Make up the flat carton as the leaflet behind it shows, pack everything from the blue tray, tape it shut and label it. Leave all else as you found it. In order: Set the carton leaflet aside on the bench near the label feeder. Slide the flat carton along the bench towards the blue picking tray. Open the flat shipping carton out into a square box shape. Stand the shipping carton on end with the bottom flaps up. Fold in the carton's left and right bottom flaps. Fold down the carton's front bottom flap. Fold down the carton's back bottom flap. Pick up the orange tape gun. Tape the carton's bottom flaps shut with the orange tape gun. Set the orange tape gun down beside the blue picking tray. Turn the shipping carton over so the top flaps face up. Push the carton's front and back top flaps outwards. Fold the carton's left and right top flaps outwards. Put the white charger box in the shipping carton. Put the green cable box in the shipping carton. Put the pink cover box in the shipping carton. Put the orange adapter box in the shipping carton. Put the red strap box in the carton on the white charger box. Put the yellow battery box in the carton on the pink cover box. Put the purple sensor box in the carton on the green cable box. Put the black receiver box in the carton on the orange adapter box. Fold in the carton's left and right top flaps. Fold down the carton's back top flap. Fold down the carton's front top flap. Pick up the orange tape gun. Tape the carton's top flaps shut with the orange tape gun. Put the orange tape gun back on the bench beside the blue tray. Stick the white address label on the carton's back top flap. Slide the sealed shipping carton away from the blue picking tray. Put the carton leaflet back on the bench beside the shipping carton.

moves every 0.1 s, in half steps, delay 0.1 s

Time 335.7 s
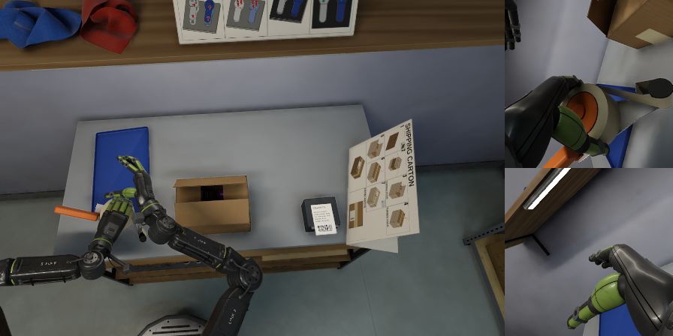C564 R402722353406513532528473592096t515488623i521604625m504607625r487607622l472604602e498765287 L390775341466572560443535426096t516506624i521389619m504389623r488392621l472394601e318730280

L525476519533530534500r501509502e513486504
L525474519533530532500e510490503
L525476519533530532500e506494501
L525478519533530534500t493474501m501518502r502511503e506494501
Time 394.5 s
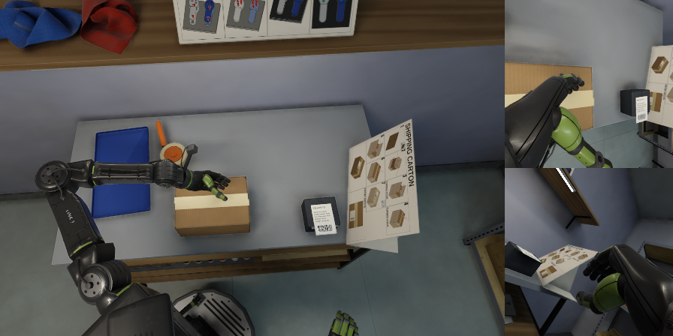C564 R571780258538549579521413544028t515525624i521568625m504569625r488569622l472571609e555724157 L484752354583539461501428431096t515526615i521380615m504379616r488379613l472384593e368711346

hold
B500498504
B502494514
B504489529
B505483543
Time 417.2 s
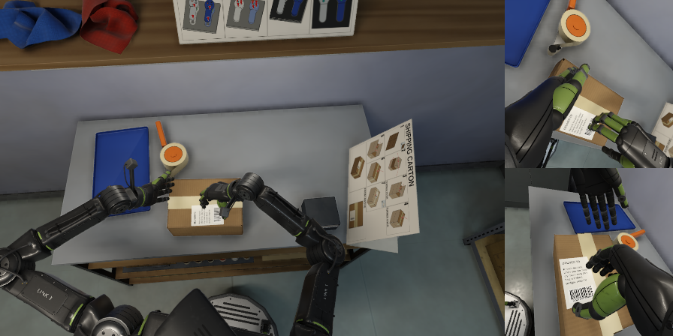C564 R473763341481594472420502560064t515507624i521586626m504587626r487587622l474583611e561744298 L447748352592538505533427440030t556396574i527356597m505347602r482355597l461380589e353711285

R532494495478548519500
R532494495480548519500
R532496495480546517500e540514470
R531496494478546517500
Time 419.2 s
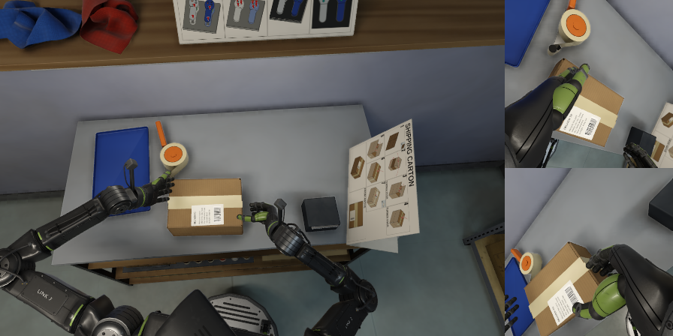C564 R501757338416541534554563556064t515507624i521586626m504587626r487587622l474583611e582762272 L447748352592538505533427440030t556396574i527356597m505347602r482355597l461380589e353710285

R519492493484536514500
R510496497493516507500
hold
R502498498500500500500
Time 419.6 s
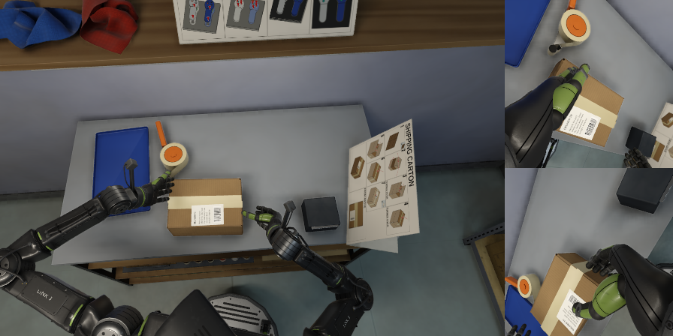C564 R505756338421539548558572537064t515507624i521586626m504587626r487587622l474583611e581763273 L447748352592538505533427440030t556396574i527356597m505347602r482355597l461380589e353710285

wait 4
R500498498 L502500498
R498498498
hold
hold
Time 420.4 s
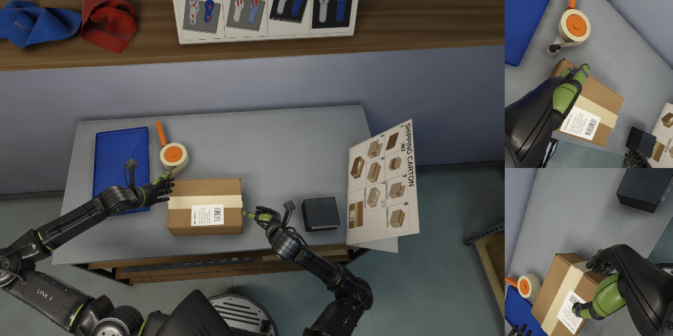C564 R504756338421539548558572537064t515507624i521586626m504587626r487587622l474583611e580763273 L447749352592538505533427440030t556396574i527356597m505347602r482355597l461380589e353711285

hold
B501498505
B503493518
B506486537
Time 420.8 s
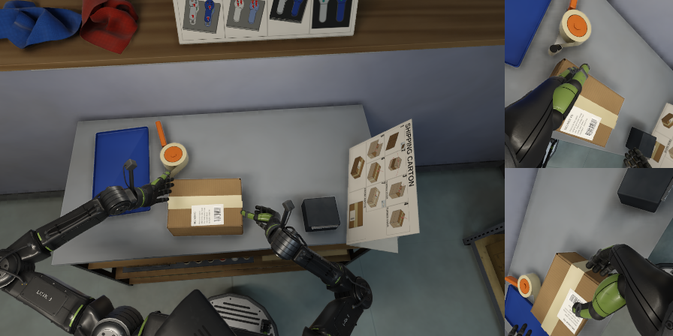C564 R502756339420539546557572539064t515507624i521586626m504587626r487587622l474583611e580763276 L445749352592538507534427440029t556396574i527356597m505347602r482355597l461380589e354710283

B509480551
L506496497 B510477558
B510477556
B508481547
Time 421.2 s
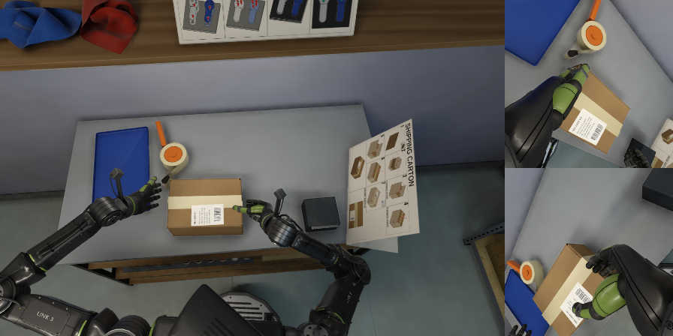C564 R494756345413538531549572548064t515507624i521586626m504587626r487587622l474583611e582763295 L436748348589539523545428448029t556396574i527356597m505347602r482355597l461380589e356710265

B505488531
B502496513
hold
hold
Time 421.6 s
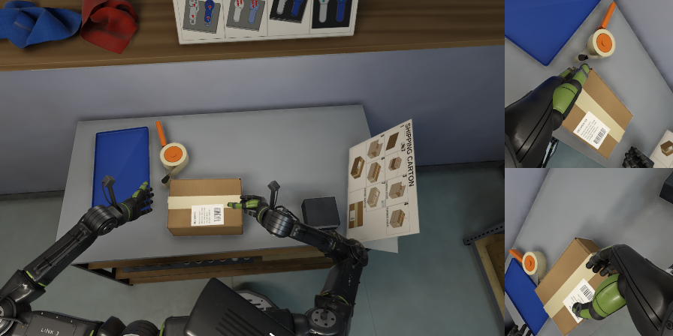C564 R491756346412539527547572550064t515507624i521586626m504587626r487587622l474583611e581763302 L433749346588538527547427450029t556396574i527356597m505347602r482355597l461380589e358711258

hold
hold
hold
hold
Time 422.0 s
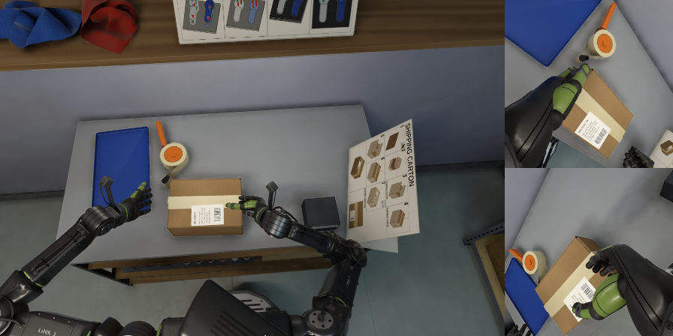C564 R491756346412539527547572550064t515507624i521586626m504587626r487587622l474583611e581763301 L433749346588538527547427449029t556396574i527356597m505347602r482355597l461380589e358711258

R502498498
hold
hold
Rt501500500i500501500l500501500
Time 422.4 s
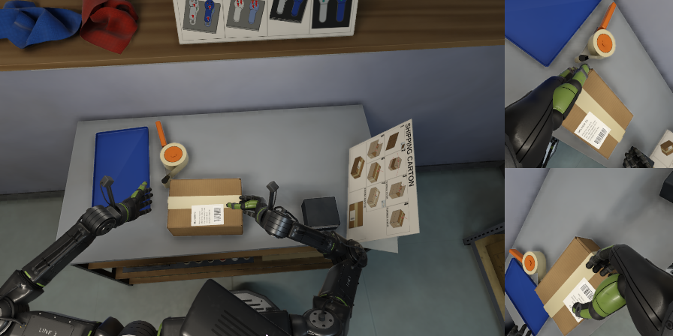C564 R491756346412539527547572550064t515507624i521586626m504587626r487587622l474583611e581763301 L432749346588538527547427450029t556396574i527356597m505347602r482355597l461380589e358711258

Rt519506501i501510499m500505500r500501500
Rt545532493i502525494m500521500r500513500l498507498
Rt555557477i504543483m500544493r498533494l494517494
Rt536575459i505542478m501552484r497542487l490529485
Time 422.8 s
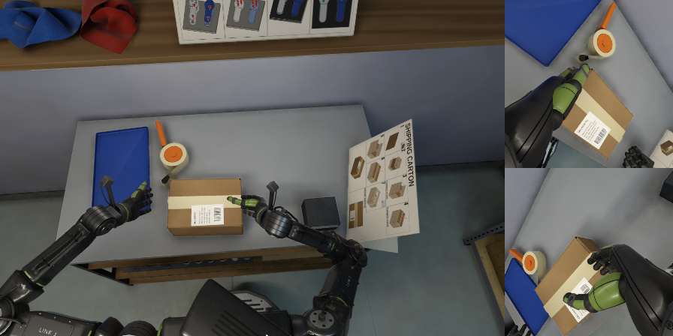C564 R491756346412539527547572550060t567544613i524619616m503618624r486609620l470593608e581763301 L433749346588538527547427450029t556396574i527356597m505347602r482355597l461380589e358711258

Rt499571455m501540481r496542478l488533477
Rt484546469i502512490m501521486r497526482l492523482
Rt482522486i501508492m500510491r498513489
Rt491506498i500506494m500507493r499505494
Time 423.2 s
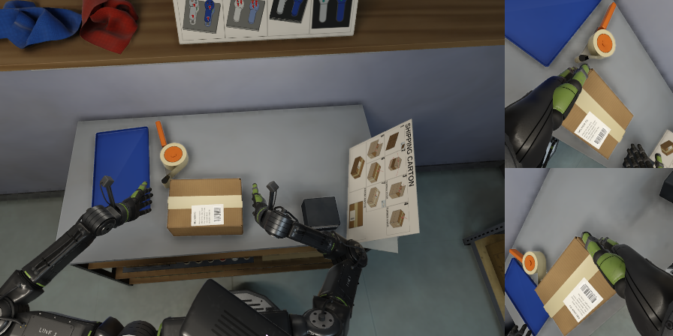C564 R491756346412539527547572550027t560602575i527639602m504649607r483642600l461620589e581763301 L433749346588538527547427450029t556396574i527356597m505347602r482355597l461380589e358711258

R500506498t496502500r500503497l499502497 L504506499
R492532501t498501500l499502497 L512542500
R483558506t501500500 L521578503
R481570507500498500500t501500499l500501499 L525592505500498500500
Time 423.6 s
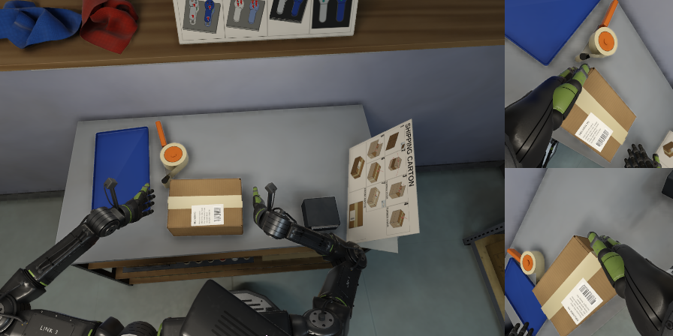C564 R488765347412539527547572550030t556603575i526644597m504653602r482645597l460623585e580766299 L435760347588538527547427449030t556396574i527356597m505347602r482355597l461380589e358712261

R480570505 L525592505
R479566505t499501500 L525588505
R476556503e488520488 L527576502e514516544
R472536500 L532546499e514510538
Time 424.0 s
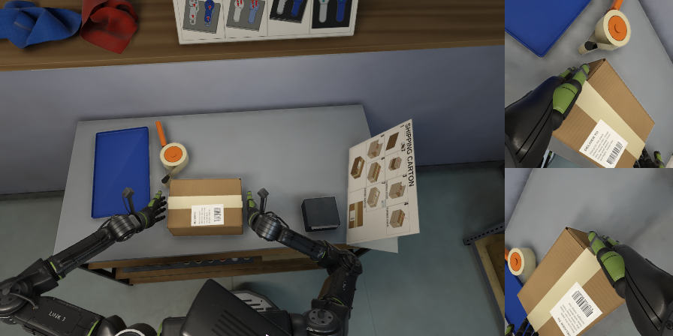C564 R484778348412539526547572551030t557604574i526644597m504653602r483645597l460623585e578772294 L440777348588538527547427450030t556396574i527356597m505347602r482355597l461380589e361716270

R469516498500500500500t501500500 L534520499e513508533
R479504497t501500500 L522504499
Ri500501499l500501499 Lm499499499
R498498498t501500500i500501499m500499501 Li500501501m499501500l499498497
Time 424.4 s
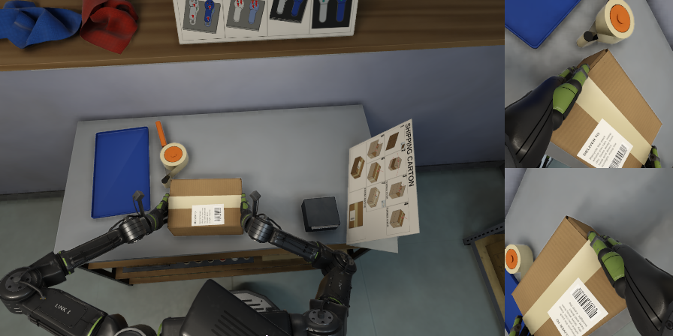C564 R480780348412539527548572551031t557604574i527645596m504654601r483646596l460624584e574773295 L444780348588539528548428450031t556396574i527355596m505346601r482355597l461379587e362717274

Rt500500501r500498502 Ll498498497
R502496502l500499501 L508494503i500502502l498498497
R511484519t498501500m500498502 L519484518500500498500m499501501l498498497
R522474539r500498502l499499501 L529474536m500500501r500501501l498498496
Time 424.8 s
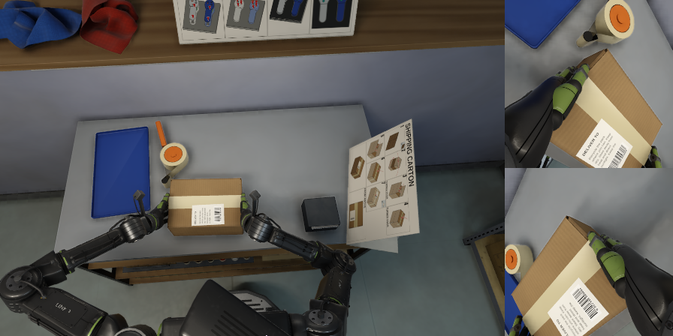C564 R481779350412540527548572550031t557603575i527645595m504654601r482646596l460624584e574773296 L445779350588540528548428451030t556396574i526356595m504346600r482354597l460378587e363717276

R532474558501496504500r500498503 L538474553502500498500i500502503l499498496
R538482565t501500500m501498503l500498501 L543482563i500503503m500502502l499498496
R538488567r501497504 L544488565502498498500i501503504m500502503l499498496e544492565
R536486568502498502500t499500500r501498503l501497502 L544486565m501503503l499498495e545488560
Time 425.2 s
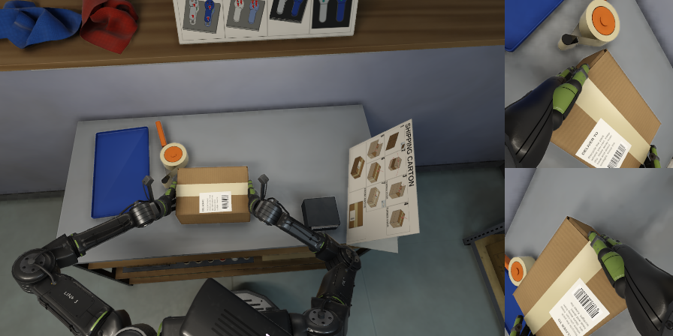C564 R488777364412539525547573551031t557604574i526645595m504654601r481646596l459624583e578768299 L452777363587539529549427451031t556396574i526355595m504345600r482354597l459377586e371715288

R536486568502496502500m501497503l501499501e509474519 L544484565i501504504l500498496e549492560
R538486567t499500500m502498503r502498502e506470517 L544486565502500500500i501503504m501501501r501502502e553496557
R538488567502498502500m502497503r502497503 L546488564502498500500i501503504m501503503l500499498e557498557
R536494568r502497503 L546494564i501504504l500499499e558504552
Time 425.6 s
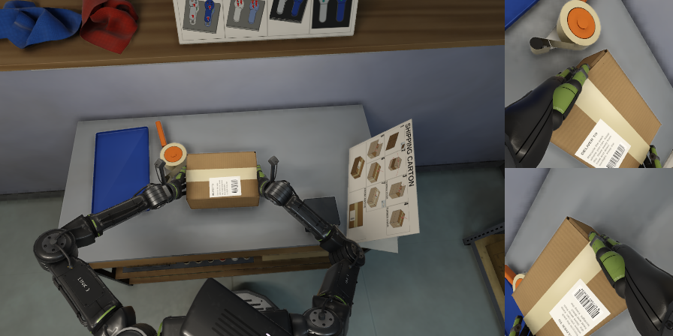C564 R496776379411539524546572552031t555604574i526645595m504654602r482645598l460623584e579763302 L460776378587539530550428452031t556396574i526355595m504345600r482355597l460377585e381714299

R536494568502498502500m501497503r502497503l501498503 L544496565i501504504e559506548
R534494566r502498501l500499502 L544496565502500498500m500503503r500502502
R534494566502496502500m501499502l500500501 L546494564i501504504m500503504r500502502l500499498
R532494568m501499501r502499500 L546494564502498498500
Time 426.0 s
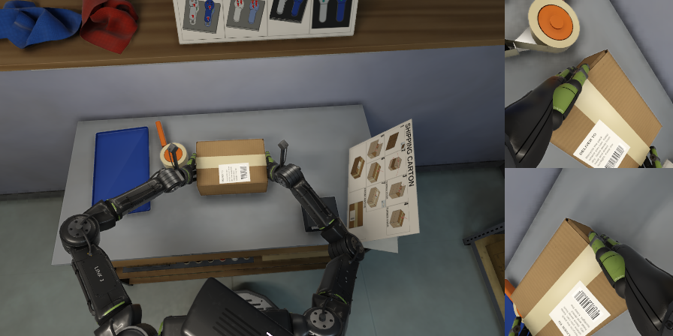C564 R505777394411540522545572552030t555604574i526645595m504653603r482644599l460622586e577759307 L468777393587539531550428452030t556396574i526356596m505346601r482355597l460376584e394716309

R532494568r502499500 L546496564r500502503
R529496561m501499500r502499499 L541498559r500501502l500499499
R518506538500498502500r502500498 L529508536r500502503l500499499
R508512517r502501497 L512514512r500501502
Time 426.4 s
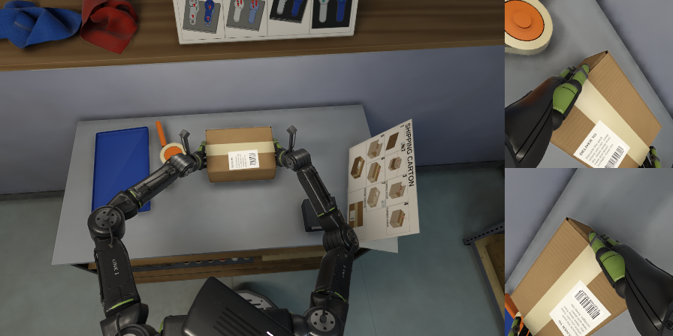C564 R512779407411540521545572552031t556604574i526645595m505653602r482645597l460623585e572755312 L476779405586539532551428453029t556396574i527357597m505347602r482356598l460377585e406722315

R519502503r502499498 L486502500r500501501l500498498e502504500
R532494499m501498502r501499500 L467492495i501503504e485496494
R526494500502500502500m500501500r499498503 L473490498i500499500m499500499r500498498e487504496
Rm499501499r498500502 L492498497i499498497m499498497r500497496
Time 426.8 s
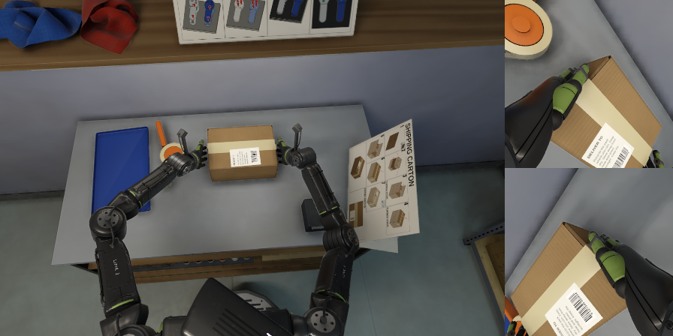C564 R517780408410539521544572553030t556604574i526645595m505653603r483644597l460623585e574754311 L471779405587539532550428452027t556396574i528358599m504349605r483358601l460376584e404722314

R500496498m499501499r499499503
R500494498r499500501 Lm500498498r500497496
Rr500501500 Li500501500r499497497
Li500497496
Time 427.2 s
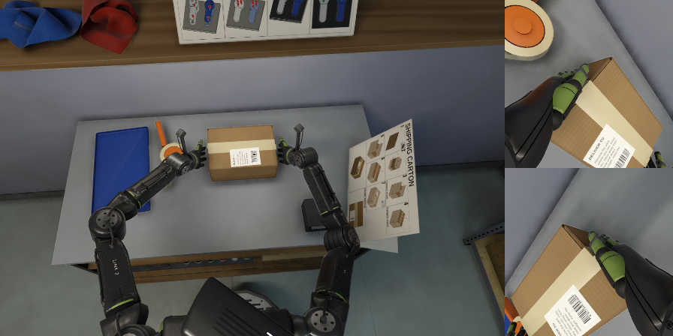C564 R517779408410538521544572554031t556604574i526645595m505653602r482645598l460623585e574754311 L471779405587538532550428452027t556396574i526361602m504347602r483356599l460376584e404722314

Rr500501499 L497496494r499497497
R497496496 Lr500498497
L497496496
hold
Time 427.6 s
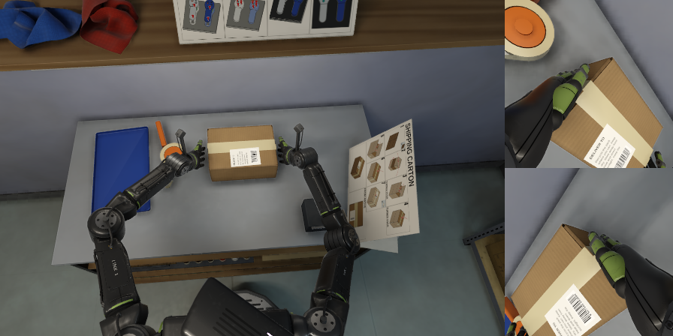C564 R517779408410539521544572554031t556604574i526645595m505653602r482645597l460623585e574754311 L471779405587538532550428452028t556396574i526359601m504347602r482356599l460376584e404722314

Lr500499498
hold
R505474491 L497474490
R512438482 L491436481
R517412477 L486412474r500497497
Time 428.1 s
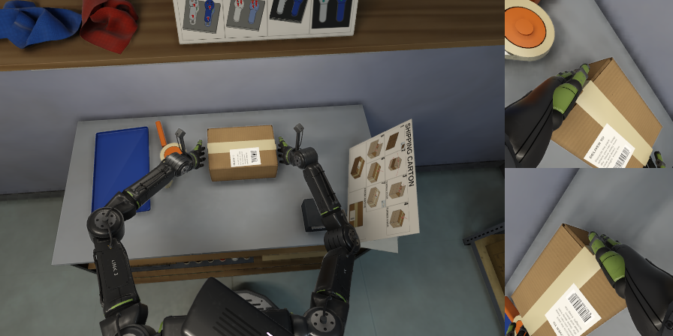C564 R518773407410539521544572554031t556604574i526645595m504653602r482645597l460623585e576753311 L470773404587538532550428452028t556396574i526359601m504347602r483357601l460376584e401718313

R519406475e529462504 L486408470
R519408475 L486410472
R519408475 L486410474r500498497e477454481
R514432482 L489432481i500501500r500499498
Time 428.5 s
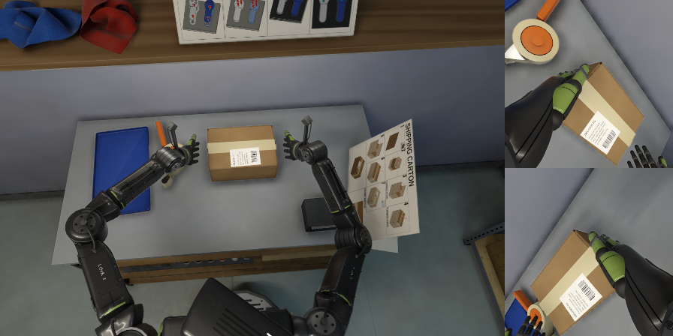C564 R522754401410539522544572553031t556604574i526645595m504653602r482645597l460623585e583745311 L467753398586538533550428452028t556396574i526359601m504347602r483355597l460376584e394707308

R505468491 L495468491i501497496r500500499
Lr500501501
L500500498
R500498498
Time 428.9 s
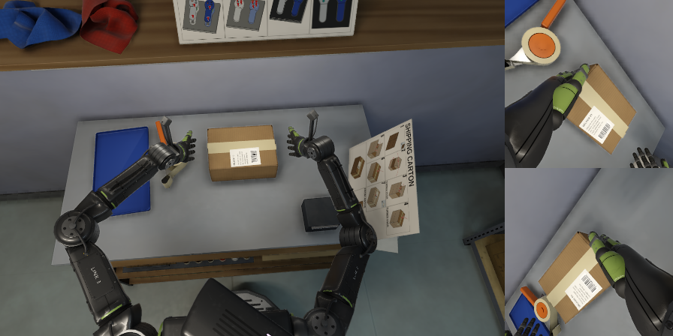C564 R523750401410539521544572554031t556604574i526645595m504653602r482645597l460623585e583744311 L466750397587538532550428452028t556396574i527360601m504347602r483355597l460376584e393705307

Li500497496
hold
Li500501500
Rt512490506i499494507m500497503r500499501 Li500497496
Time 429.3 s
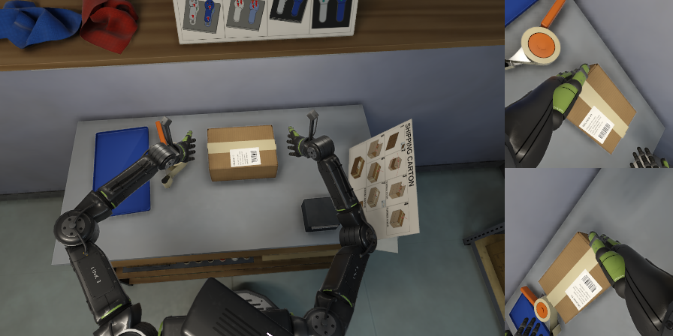C564 R523750400410539521544572554031t556604574i526645595m504653602r482645597l460623585e584744311 L466750397587538532550428452028t556396574i526359601m504347602r483355597l460376584e393705307

Rt523464522i497482517m500486512r501493507l501499502
Rt512434540i496473523m499475518r503485514l503496505
Rt476413545i496467522m499463518r504476518l507490510
Rt445416530m500468511r504469517l510484514
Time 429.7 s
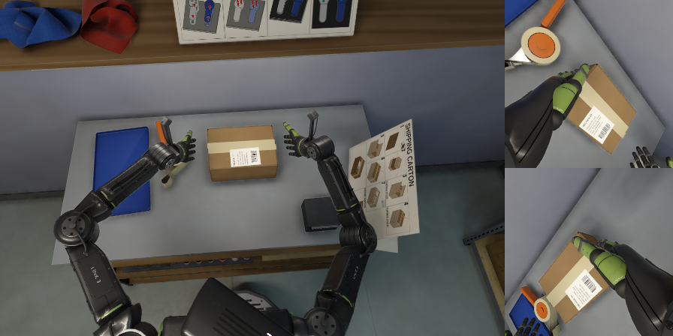C564 R523750401410539521544572554064t572546612i523620618m504628620r485631610l463619591e583744311 L466750397587538532550428452028t556396574i526359600m504347602r483355597l460376584e393705307

Rt446443512m500478506l508487511 Li500501500
Rt470471499m500491502r501486505l505491507 Li501497496
Rt490488497
R512494498500504500500t494507500i499494501m500492500r500491501l501493504 L491496493503502506500
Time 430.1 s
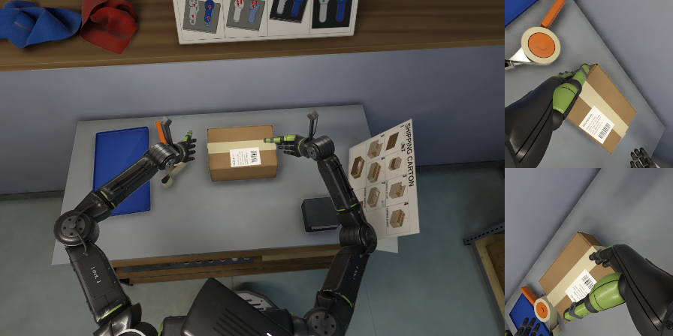C564 R523750401410539521544572554096t521490624i522606624m504607625r487608621l471605602e583744311 L466750397587538532550428452027t556396574i526361602m504347602r483355597l460376584e393705307

R555482500501510496500t495515501i499488501m500488500r500487500l501491505 L463492479509510521500
R597468500501516494500i500486501m500489500r500488500l501492504 L434486463517518536500i500497496
R617460496503518493500t498511500i500488500m500488500r500488500l501494503 L421484455520520544500i500501500e453470456
R618462491503520492500t499510500i500488500m500488500r500488500l501491503 L421484453520520544500i500497496e455472454
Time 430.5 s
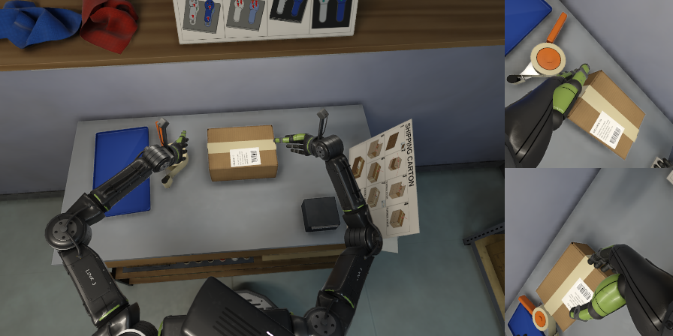C564 R541745401414542531552570549073t515504625i521591625m504594625r487593621l472596607e591741307 L454748391579554528559446439028t556396574i527360601m504347602r483355597l460376584e385701300

R618462489503520492500t500510500i500488500m500488500r500488500l500492503 L423486452520522544500i500497496e455480452
R615464486501520492500t500510500i500488500m500488500r500488500l500489502 L423488454518522544500
R615466482501520492500t500504500i500498500r500495500l500491500 L423488456518522544500
R614464476501520494500t500503500i500498500m500499500r500495500l500491500 L423488456520522544500
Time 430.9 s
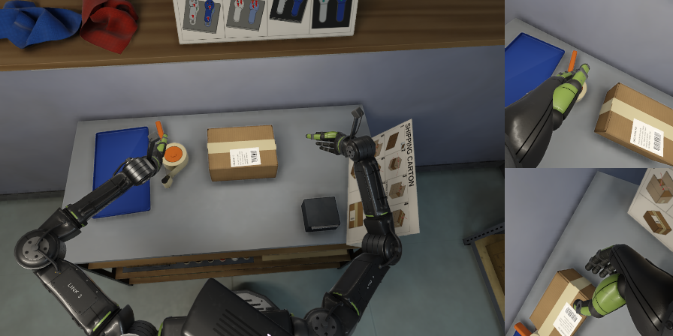C564 R564738400422546542562566542050t515514625i521578625m504580626r487580622l472585610e601736300 L439747382564572526561473425028t556396574i526360601m504347602r483355597l460376584e375697289

R613462470503520493500t500502500i500496500m500495500r500496500l500498499 L423488454520520544500
R612462464503520493500t500503500i500495500m500496500l500497500 L423486452520520544500e461502437
R609464460501520494500t500501500i500499500m500499500 L423488452518522544500
R609464456501522494500t500507499i500497500m500498500 L425488452518522544500
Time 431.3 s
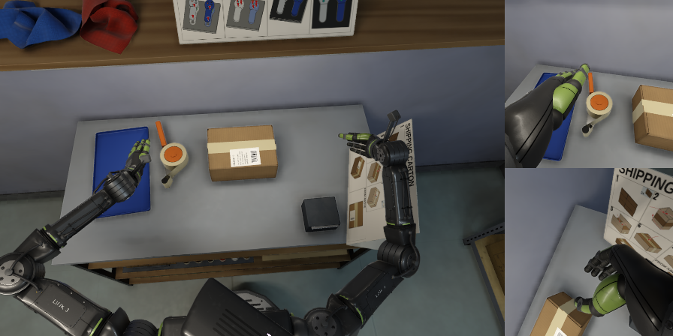C564 R592730393433549555571562532043t515517625i521575626m504575626r487575622l472578609e609731291 L419744371539587531549508413028t556396574i526360601m504347602r483355597l460376584e365699274

R606464453501522494500t500501500i500499500e532474457 L423492454520520542500
R604466449501520494500t500505499i500496499m500497499e531474451 L423492454520520542500
R603472443503520493500t500499500i500501500m500499500 L423490452518522544500
R600482437503522495500t500499500i500501500 L425490452520522544500
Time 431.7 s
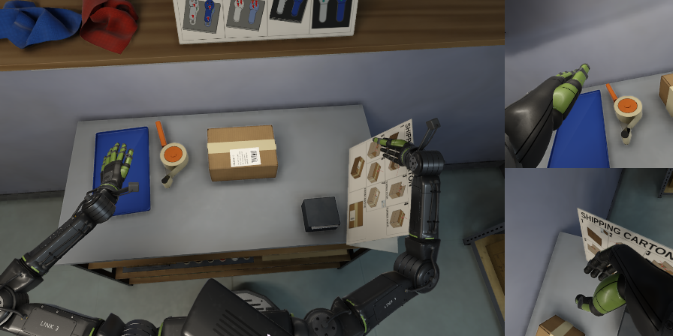C564 R617724382445550566578558521037t515521624i521573625m504574625r487575622l472578609e616726280 L401743362515591540528534410028t556396574i526360601m504347602r483355597l460376584e358707256

R594504434501522496500m500501500 L425492452520522544500
R590528435501520496500 L431494457518518540500
R582552436501518496500 L458496474510510525500
R567560444501516496500 L487498492503504508500
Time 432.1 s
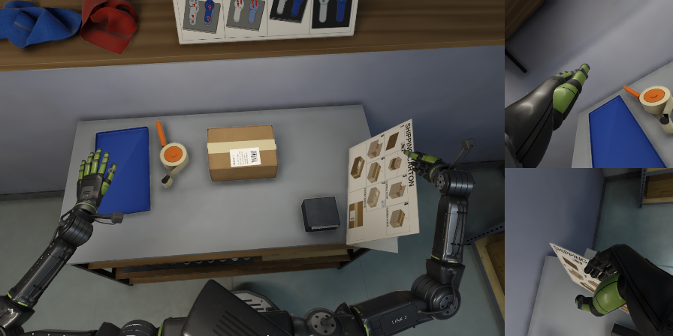C564 R637730369457551574582556509040t515520624i521574625m504575625r487575622l472578609e623720260 L387741354497587550505550414028t556396574i526360601m504347602r483355597l460376584e355718240

R538540466502510498500
hold
L498500500
hold
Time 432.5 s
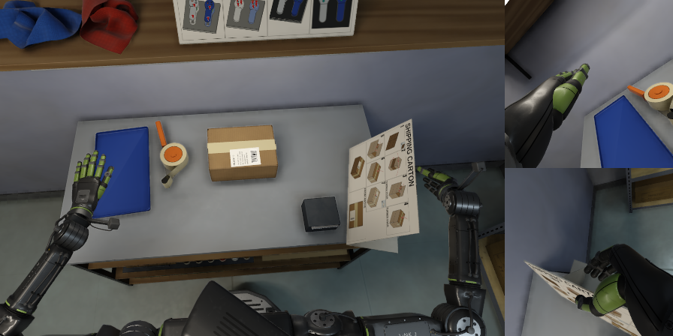C564 R642735365461551577583555506040t515520624i521574625m504575625r487575622l472578609e623713253 L387741354497587550505550414028t556396574i526360601m504347602r483355597l460376584e355718240

hold
hold
hold
L500500498
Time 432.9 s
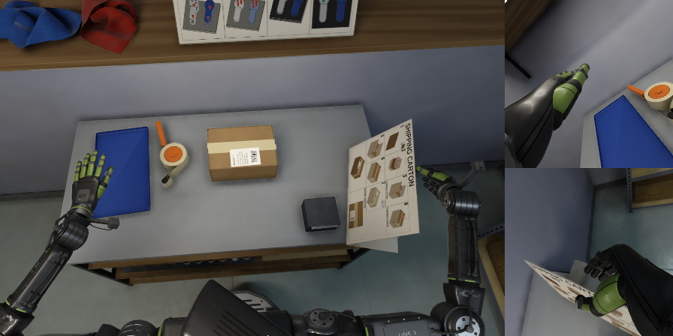C564 R642735365461551577583555506040t515520624i521574625m504575625r487575622l472578609e623713253 L387741354497587550505550414028t556396574i526360601m504347602r483355597l460376584e355718240

hold
L498500500
hold
Rt500501500i500499500m500499500r500499500l500499500
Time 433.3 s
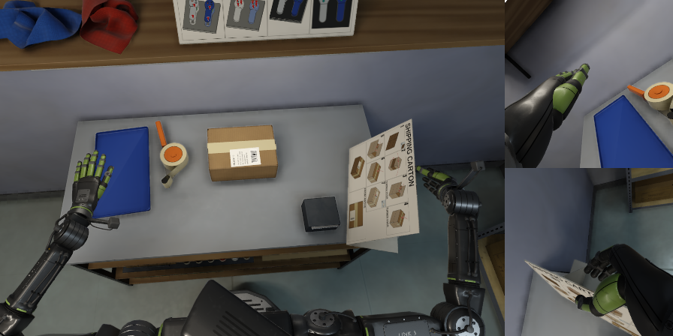C564 R642735365461551577583555506040t515520624i521574625m504575625r487575622l472578609e623713253 L387742354497587550505550414028t556396574i526360601m504347602r483355597l460376584e355718240

R494510501500498500500t500503500r500498500l500497500
R487530506t500508499i500496500m500498500
R481542509500498500500t500503500i500499500m500499500
R479540505t500499500m500499500
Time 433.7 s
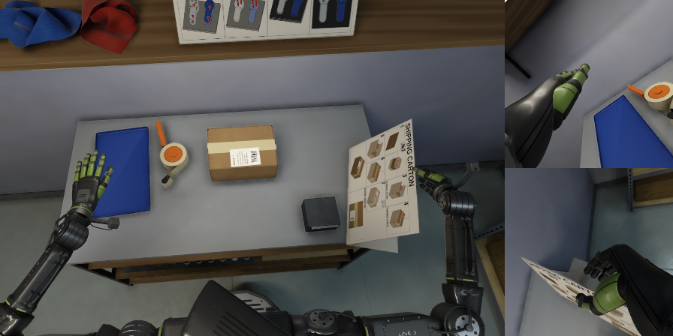C564 R639742366460551576583555507033t515525624i521572625m504573625r487573622l472575609e623713253 L387742354497587550505550414028t556396574i526360601m504347602r483355597l460376584e355718240

R478538501
R478536501
R482526501
hold
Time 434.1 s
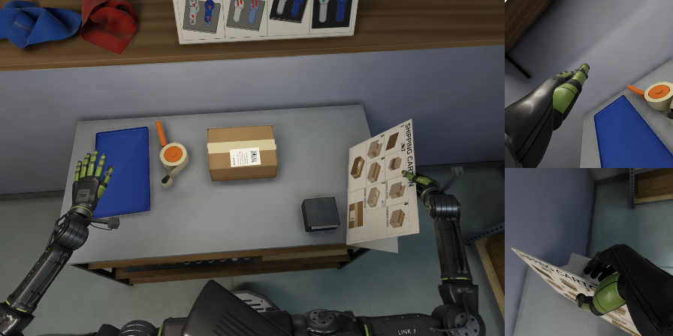C564 R635749367460551576583555507036t515522624i521573625m504573625r487573622l472575609e623713252 L387742354497587550505550414028t556396574i526360601m504347602r483355597l460376584e355718240

hold
R500496498
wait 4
Rt500505500i500495500m500496500r500495500l500495500
hold
Ri500495500m500495500r500495500l500495500
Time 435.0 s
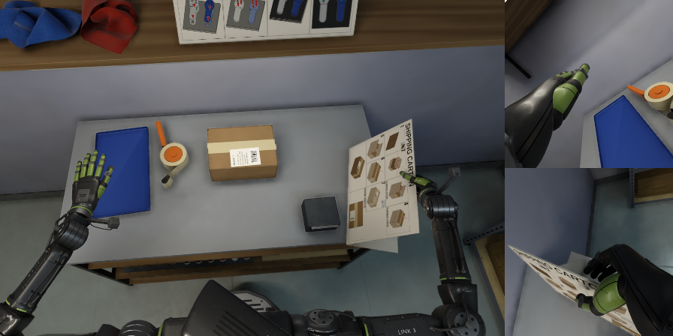C564 R635749367460551576583555507032t515524624i521571625m504571625r487571622l472572609e623713252 L387742354497587550505550414028t556396574i526360601m504347602r483355597l460376584e355718240

Rt500504500i500495500m500495500r500495500l500495500
Rt500504500i500495500r500495500l500495500
Rt500504500i500495500m500495500r500495500l500495500
Rt500504500i500495500m500495500r500495500l500494500
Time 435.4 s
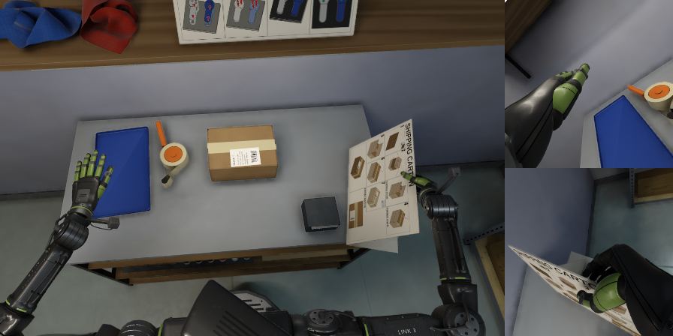C564 R635749367460551576583555507021t515529624i521564625m504565625r487564622l472566609e623713252 L387742354497587550505550414028t556396574i526360601m504347602r483355597l460376584e355718240

Rt500504500i500495500r500495500l500494500
Rt500504500i500495500m500495500r500495500l500494500
Rt500504500i500495500m500495500r500495500l501494500
Rt500504500i500495500m500495500r500495500l501494500
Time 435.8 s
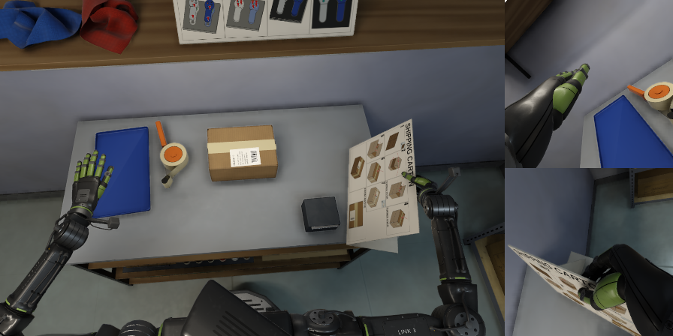C564 R635749367460551576583555507011t515533624i521558626m504560625r487559622l472559609e623713252 L387742354497587550505550414028t556396574i526360601m504347602r483355597l460376584e355718240

Rt500504500i500494500m500495500r500495500l500495500
Rt500504500i500494500m500495500r500495500
Rt500505500m500495500r500496500
Rt500507498i500495498m500499499r500495500l500497500
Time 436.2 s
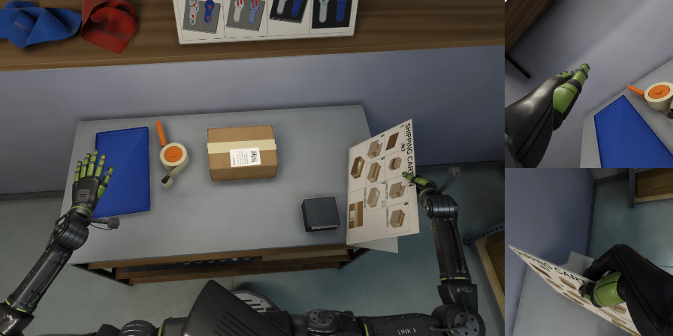C564 R635749367460551576583555507002t515537625i521553626m504553625r487553622l472553609e623713252 L387742354497587550505550414028t556396574i526360601m504347602r483355597l460376584e355718240

R498498500t502521491i499488494m500497497
Rt504532483i498482491m501494496
Rt504534482i498480490m501493496r501494497
Ri497479490m500493497l501498500
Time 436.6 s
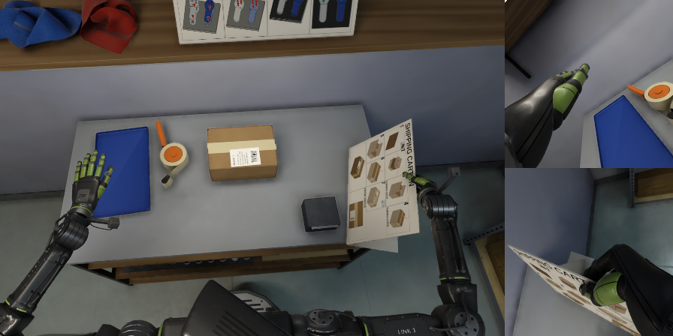C564 R635749367460551576583555507000t516540624i523553626m505552624r487549622l472551609e623713253 L387742354497587550505550414028t556396574i526360601m504347602r483355597l460376584e355718240

R500496498m500493497
hold
hold
R500472498
R500448498
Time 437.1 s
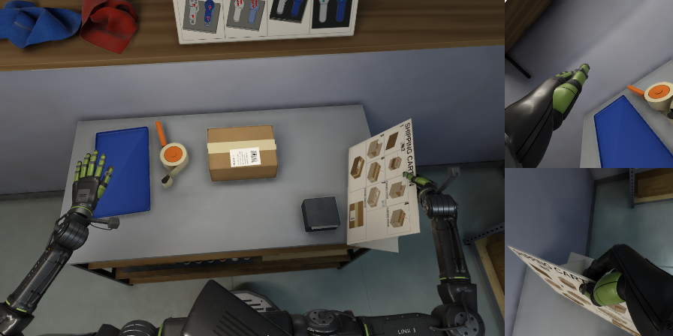C564 R635749367460551576583555507000t516540624i522552626m505551624r487549622l473549610e623713253 L387742354497587550505550414028t556396574i526360601m504347602r483355597l460376584e355718240

R498436498
R495436497
R497436496
R500438498
